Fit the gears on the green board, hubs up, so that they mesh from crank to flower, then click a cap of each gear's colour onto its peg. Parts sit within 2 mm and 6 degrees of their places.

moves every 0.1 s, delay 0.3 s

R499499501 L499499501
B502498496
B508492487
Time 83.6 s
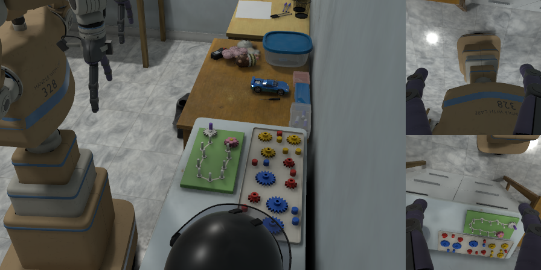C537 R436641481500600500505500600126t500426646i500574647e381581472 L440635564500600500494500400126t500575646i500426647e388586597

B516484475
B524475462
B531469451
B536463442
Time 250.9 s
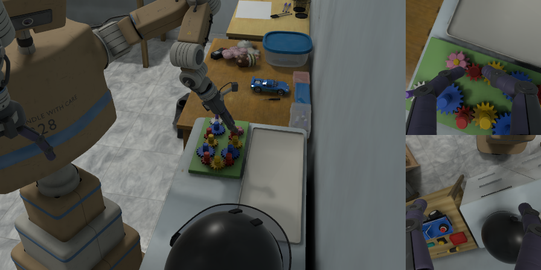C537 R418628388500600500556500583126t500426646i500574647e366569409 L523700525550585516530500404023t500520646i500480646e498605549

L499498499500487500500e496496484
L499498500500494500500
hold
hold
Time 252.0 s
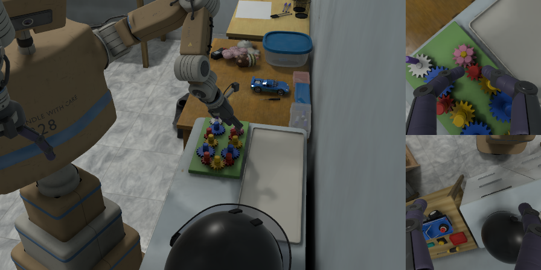C537 R418628388500600500556500583126t500426646i500574647e366569410 L523700525540585534564501423023t500520646i500480646e496603538

Lt500496500i500504500
hold
Lt500496500i500504500
Lt500496500i500504500
L500499500499499499500t500496500i500504500
L500500500t500496500i500504500
Lt500496500i500505500
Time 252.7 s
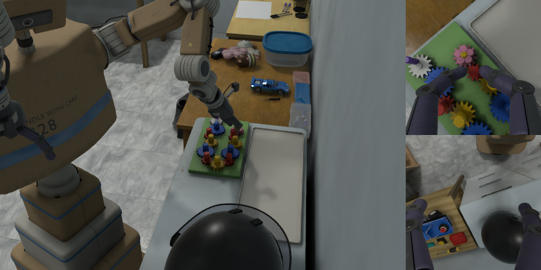C537 R418628388500600500556500583126t500426646i500574647e366569410 L523700525540585534564501423016t500516646i500484646e496603538

L499500501t500496500i500505500
Lt500496500i500505500
Lt500496500i500505500
Lt500498500i500502500
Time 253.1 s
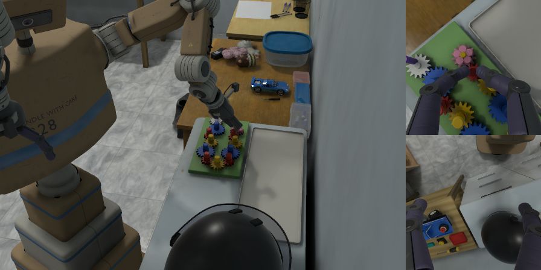C537 R418628388500600500556500583126t500426646i500574647e366569410 L523700525541585533564499423005t500510646i500489646e496604538

Lt500497499i500505498
L499499500t500496499i500506498
L499503500501500500500
L499506500501501500500i500505498
L499507500i500505498
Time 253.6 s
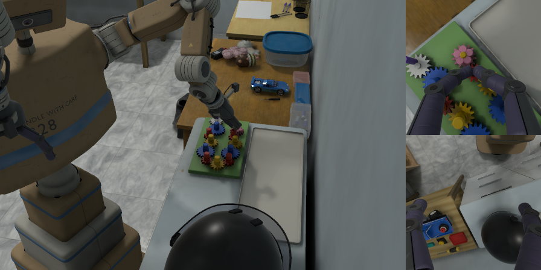C537 R418628388500600500556500583126t500426646i500574647e366569410 L523701525541585533564499423000t500507646i500493647e496604538

L499508500
L499508500
hold
hold
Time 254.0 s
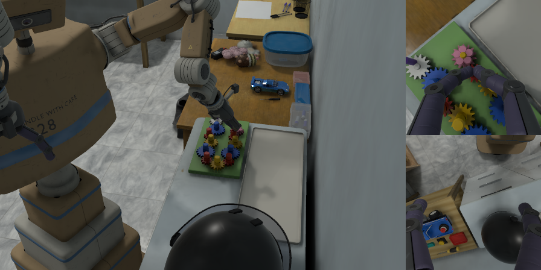C537 R417628388500600500556500583126t500426646i500574647e367569409 L523701525542584534564500423000t500507646i500494646e497605537

L499500501498500502500
L499494499498499503500
L500491487
L500492475
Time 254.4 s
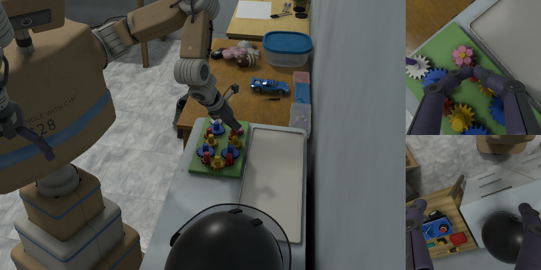C537 R417628387500600500556500583126t500426646i500574647e367569409 L523701525541585534564500423000t500507646i500494646e497605538

L498497476
L499502486
L500506495
L500509500
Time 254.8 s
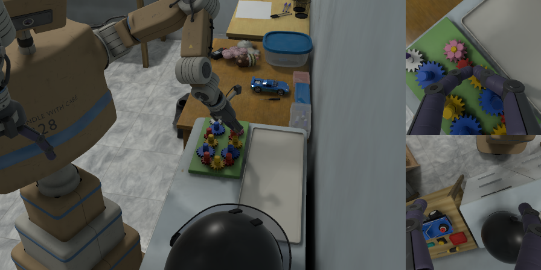C537 R418628388500600500556500583126t500426646i500574647e366569410 L524699518539586534564501423000t500506646i500493646e496604535

L499508501
L499508501t500496498
hold
hold
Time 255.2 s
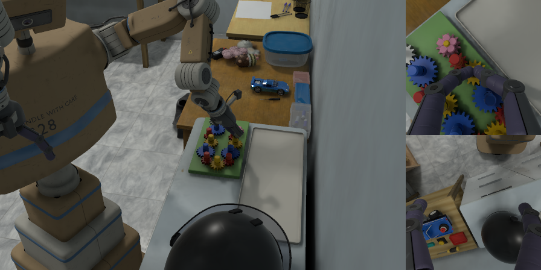C537 R417628388500600500556500583126t500426646i500574647e366569410 L524701516540585534564500423000t500507647i500495645e496606530

hold
hold
L499499501499501500500
L498493498
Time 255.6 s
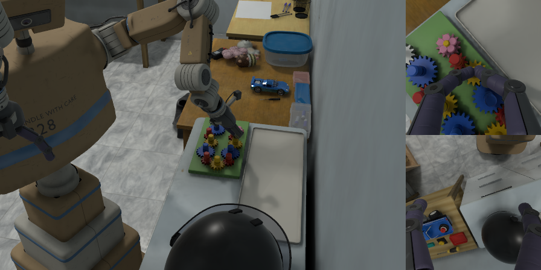C537 R417628388500600500556500583126t500426646i500574647e367569410 L524702516540585534564501423000t500508646i500495645e496606530

L492491484e493494486
L485491470e486492470
L485497472e486495470
L490502483e491499480
L496507494e497503489
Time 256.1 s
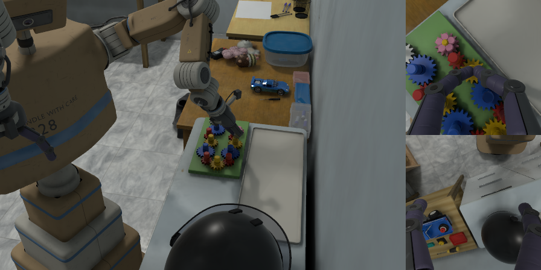C537 R418628388500600500556500583126t500426646i500574647e366569410 L522700511540585533564500423000t500507646i500494646e493604525

L500508500
L500507501
L499508501
L500507502
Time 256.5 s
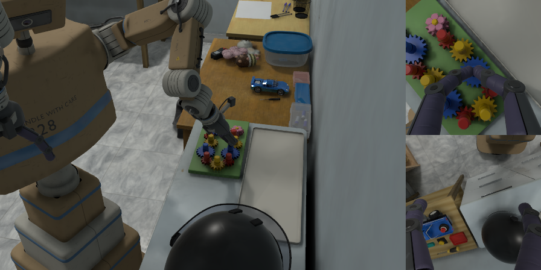C537 R417628388500600500556500583126t500426646i500574647e366569410 L519701505540585533564500423000t500506646i500494646e490604519

hold
hold
L499500501
L498493498500501502500
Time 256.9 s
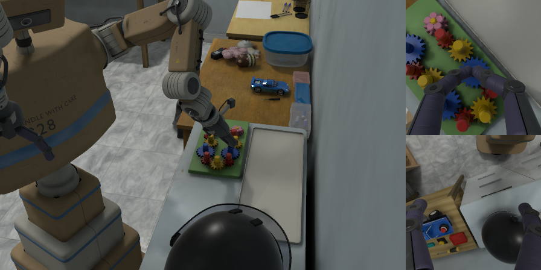C537 R417628387500600500556500583126t500426646i500574647e367569409 L519701504541585533564499423000t500506645i500493646e490604518

L496491485
L493492473500500500500
L493498475
L496502484
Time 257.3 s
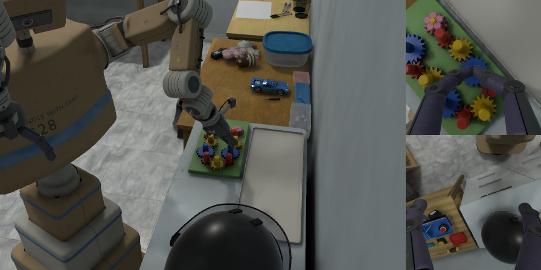C537 R418628388500600500556500583126t500426646i500574647e367569410 L519700502540586533563500422000t500506646i500493646e489603517

L498506494
L499508500
L500507502
L500508502
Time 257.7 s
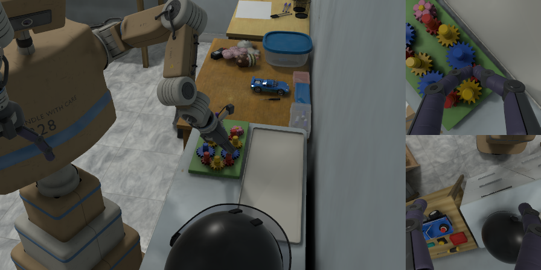C537 R417628387500600500556500583126t500426646i500574647e366569410 L517701494540585534564501423000t500506646i500494646e487606511

L500508502
L500508503
hold
hold
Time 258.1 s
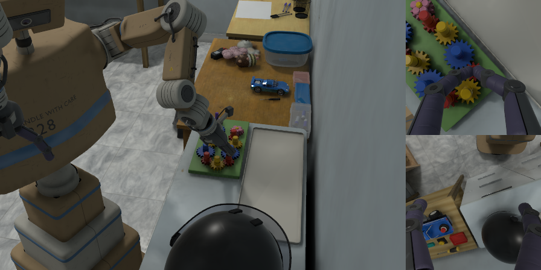C537 R417628387500600500556500583126t500426646i500574647e367569409 L517701494541585533564500423000t500506646i500494646e487606510

L499500502
L497493500
L486491497
L474492494e486491488
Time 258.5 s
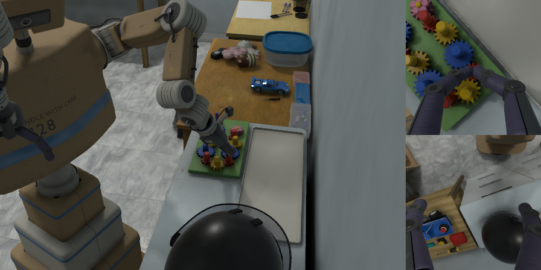C537 R417628387500600500556500583126t500426646i500574647e367569410 L517701494540585533564500423000t500506646i500494646e487606510

L476497495e486493487
L485502497e490498489
L494507500
L499509501
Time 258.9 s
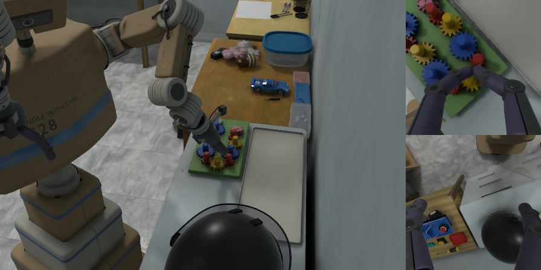C537 R417628388500600500556500583126t500426646i500574647e366569410 L509699492540585533563500423000t500507646i500494646e482603507

L501507502
L500508502
hold
hold
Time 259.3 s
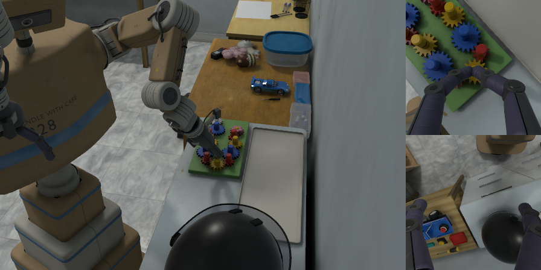C537 R417628387500600500556500583126t500426646i500574647e366569410 L508701491541585533564500423000t500506645i500493646e482604506

L499499502500500501500
L497493502
L488490508
L479492515
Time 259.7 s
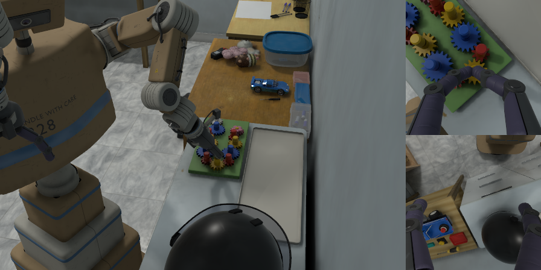C537 R417628387500600500556500583126t500426646i500574647e367569409 L508701491540585534564500423000t500506646i500493646e482604506

L479498514
L488503508
L495507504
L499509503
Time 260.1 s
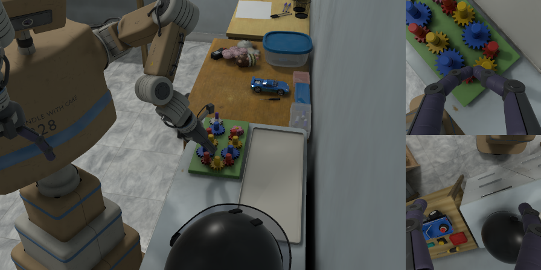C537 R417628388500600500556500583126t500426646i500574647e366569410 L502699495540585533563500423000t500507646i500494646e481601508

L500507502
L499507501
hold
L499506501500500501500
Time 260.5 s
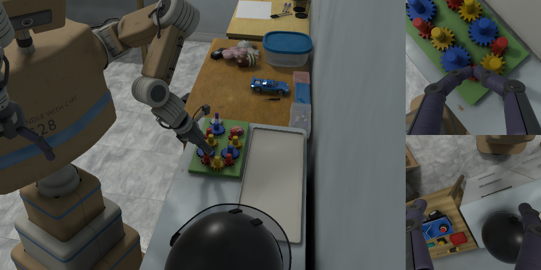C537 R417628387500600500556500583126t500426646i500574647e366569410 L501701496541585534564500423000t500507646i500495645e482602507

L499506501
hold
L499504501
L499498501
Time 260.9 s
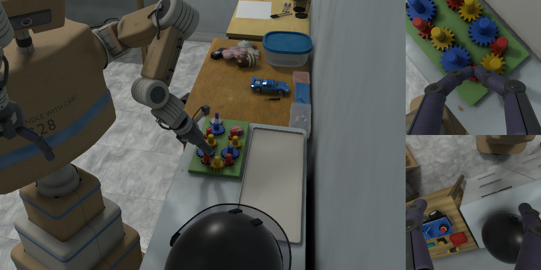C537 R417628387500600500556500583126t500426646i500574647e367569409 L501701496541585534564500423000t500508646i500495645e482603507

L499492504
L498490518
L496492531
L497498529e507493517
L498503518
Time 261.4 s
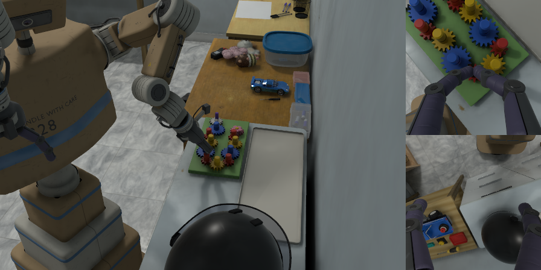C537 R418628387500600500556500583126t500426646i500574647e366569410 L500699498540585534564501423000t500507646i500494646e483601510

L499507508
L499509502
L500507501
L499507501
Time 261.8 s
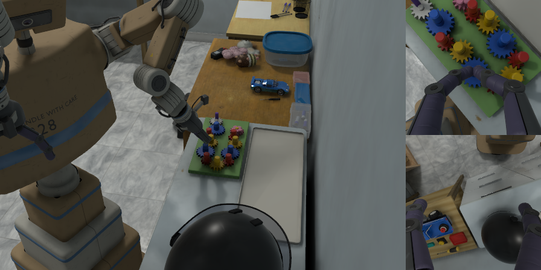C537 R417628388500600500557500582126t500426646i500574647e366569410 L500700507540585534564500423000t500507646i500494646e484599514

L499508501
hold
hold
L499507501
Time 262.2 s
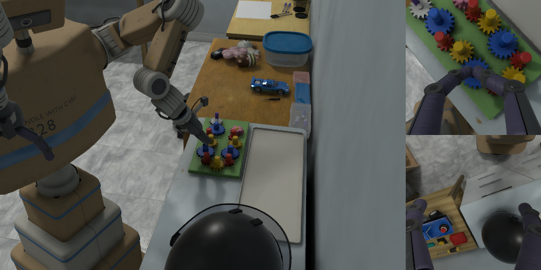C537 R417628387500600500556500583126t500426646i500574647e367569410 L500701507541585534564500423000t500506645i500493646e485600513

hold
L499508501499501502500
L499509501
L499509501499500502500
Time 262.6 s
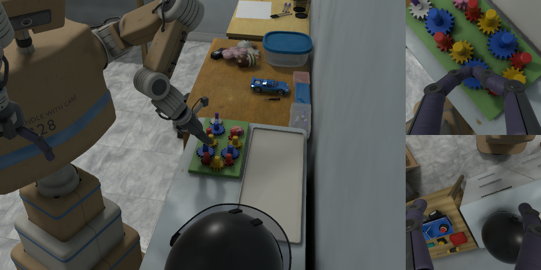C537 R417628387500600500556500583126t500426646i500574647e367569410 L500701507541584534564500423000t500506645i500493646e485601513

hold
hold
L497502501
L497496500500500502500
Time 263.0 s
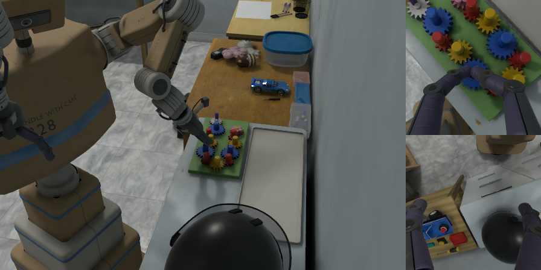C537 R417628387500600500556500583126t500426646i500574647e367569410 L500702507541585533564500423000t500504644i500491647e485601514

L498496500
hold
L499502501
L499507501
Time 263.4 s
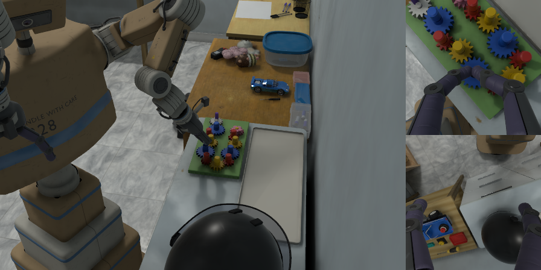C537 R418628388500600500556500583126t500426646i500574647e367569410 L500701506540586533564501423000t500506645i500493647e485600514

L500509501
L500512502
L500513502
hold
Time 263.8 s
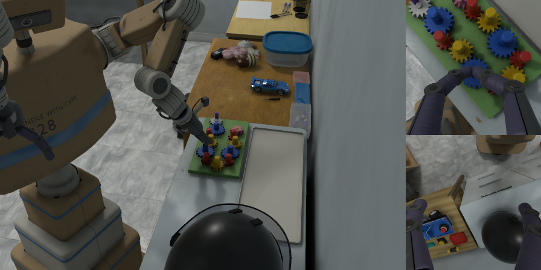C537 R417628387500600500556500583126t500426646i500574647e367569410 L500701506540585534564500423000t500506645i500493646e485601514

hold
hold
L499502501
L500493504
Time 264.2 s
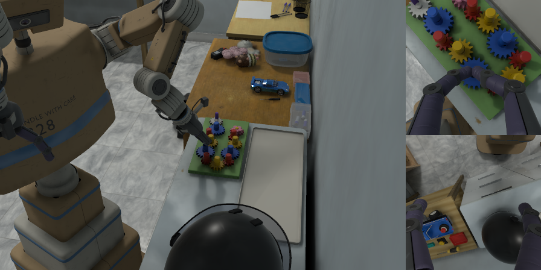C537 R417628387500600500556500583126t500426646i500574647e367569410 L500701506541585534564500423000t500505645i500492646e486601514

L506490518
L510492532
L509498531e510496524
L506503519
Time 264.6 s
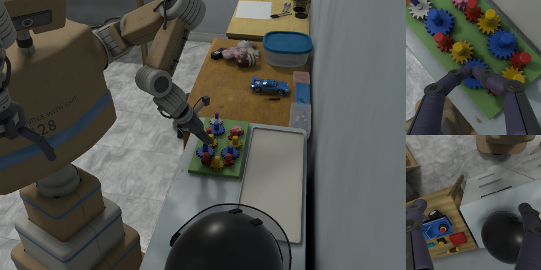C537 R418628387500600500556500583126t500426646i500574647e367569410 L501700507539586533564501423000t500506646i500493647e486600515

L503506508
L500508502
L499507501
L499508501
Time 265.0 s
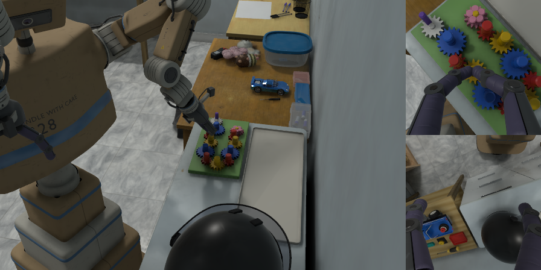C537 R417628388500600500556500583126t500426646i500574647e366569409 L504701518539586533564501423000t500506646i500493647e490599524

L499508501
hold
hold
L499500501
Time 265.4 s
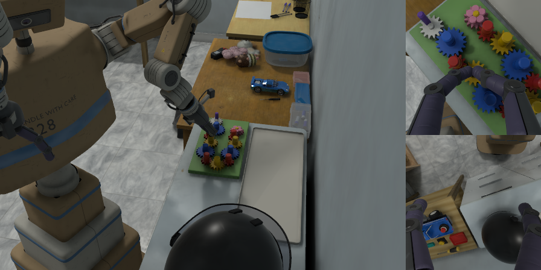C537 R417628387500600500556500583126t500426646i500574647e367569409 L504701518540585534564500423000t500506645i500493646e490600523

L498493503
L497491515500500500500
L495493525
L495498523
L496503515
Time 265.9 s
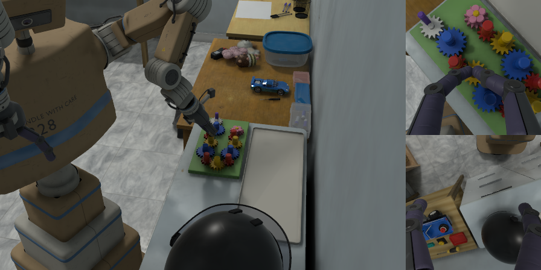C537 R418628388500600500556500583126t500426646i500574647e367569409 L504700519540586533564501423000t500506646i500493647e490598526

L498507506
L499509502
L499507501
L499508501
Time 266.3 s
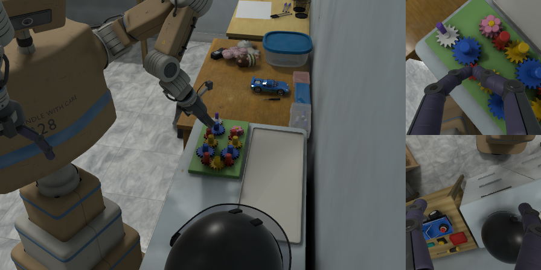C537 R417628388500600500556500583126t500426646i500574647e366569409 L503700527540585533564500423000t500506646i500493647e491599530

hold
hold
hold
hold
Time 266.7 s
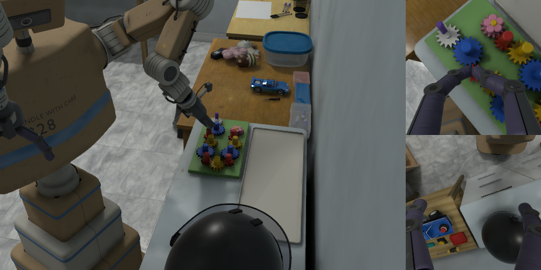C537 R417628387500600500556500583126t500426646i500574647e367569409 L503701527541585534564500423000t500505645i500492647e492600529

L499499501
L500492503
L509491513
L515493523e504496531
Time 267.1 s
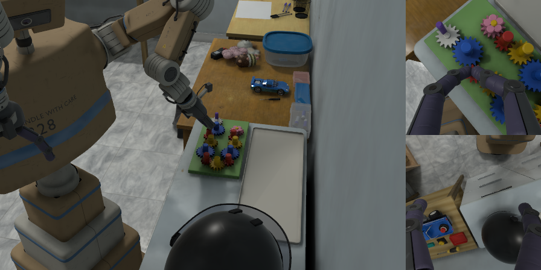C537 R417628387500600500556500583126t500426646i500574647e367569409 L503701527541585534564500423000t500505645i500492647e492599529

L514498522e505500526
L508503513
L504506505
L501508502
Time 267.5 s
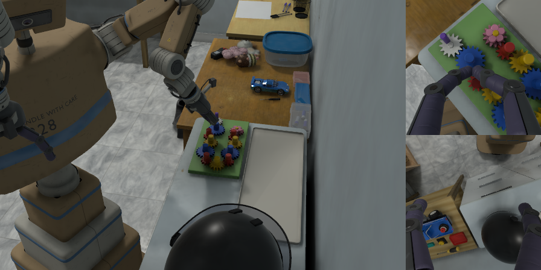C537 R418628388500600500557500583126t500426646i500574647e366569410 L507699533540585534564501423000t500506646i500493647e493598540

L499507500
L499509500
L499508500
hold
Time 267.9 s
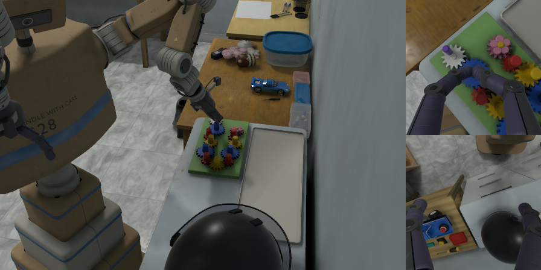C537 R417628388500600500556500583126t500426646i500574647e366569409 L509701535540585534564501423000t500506645i500493646e494600540

hold
hold
L499501501t500499500
L498493500t500508502i500496501
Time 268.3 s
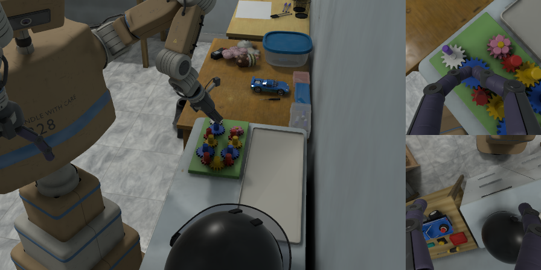C537 R417628387500600500556500583126t500426646i500574647e367569409 L509701535541585534564501423000t500505645i500492646e494600539

L496482494499503500500t500520502i500478502
L492470486499506500500t500530501i500468501
L486456471499512500500t500526499i500470499
L482447458500518500500t500519498e465460494
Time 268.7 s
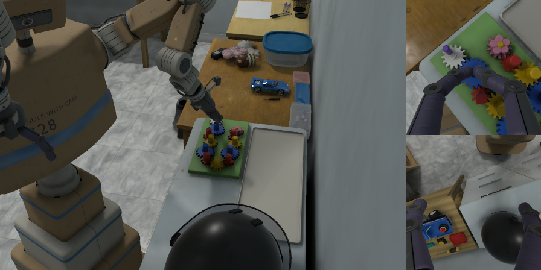C537 R418628388500600500556500583126t500426646i500574647e367569409 L509698534540585533563500422010t500514647i500487647e493597541

L479449448500522500500t500509499e461462489
L477459444500524500500
L477476445500524500500
L480491451500521500500t500501500
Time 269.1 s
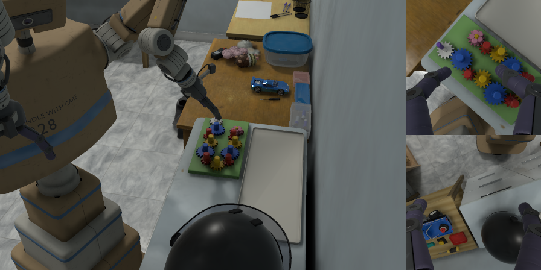C537 R417628388500600500556500583126t500426646i500574647e366569409 L503679518547585522543500410067t500542646i500458647e480582539

L485499463499516501500
L490502477499510501500
L495501490499505500500
hold
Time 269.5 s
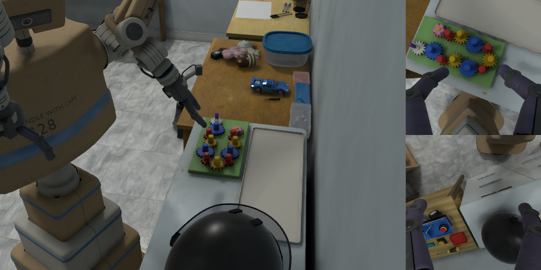C537 R417628387500600500556500583126t500426646i500574647e367569409 L495673498552585508515500401070t500543646i500457646e472578531

L499499501
hold
hold
hold
